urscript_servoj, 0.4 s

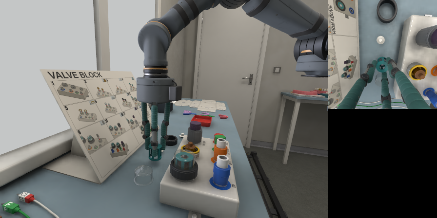R joints 8 -28 56 77 -15 56 -132, 638 129 55, -2 0 -100, -70 -72 1, 35. Torso joints 772. Camera 497 542 269, 27 -94 -22, -96 -28 3
servoj([0.1399, -0.4813, 0.9729, 1.3397, -0.2588, 0.9857, -2.2965])
rq_move(185)
set_torso([0.772])

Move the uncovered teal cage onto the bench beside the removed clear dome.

servoj([0.1410, -0.4818, 1.0262, 1.3313, -0.2413, 0.9233, -2.2774])
rq_move(195)
